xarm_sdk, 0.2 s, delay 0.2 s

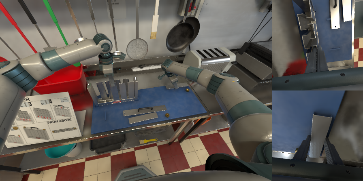R 699 -476 30, -1 -47 -88, 100 -1 0, 41. L 632 32 222, 0 -1 -100, -100 1 0, 1. Base. Head -12 49. Camera 134 -17 710, 64 -13 -76, -20 -98 0
right.set_servo_cartesian([698.9, -475.7, 29.8, -179.8, 28.1, 89.6])
right.set_gripper_position(275)
left.set_servo_cartesian([631.6, 31.9, 221.6, -179.9, -0.5, -90.5])
left.set_gripper_position(7)
base.move(0.0, 0.0, 0.0)
head.move(-11.5, 48.8)

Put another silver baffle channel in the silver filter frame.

right.set_servo_cartesian([699.2, -475.5, 29.2, -179.8, 28.0, 89.6])
right.set_gripper_position(209)
left.set_servo_cartesian([631.2, 31.1, 212.5, -180.4, -0.4, -90.5])
left.set_gripper_position(0)
head.move(-11.4, 48.7)
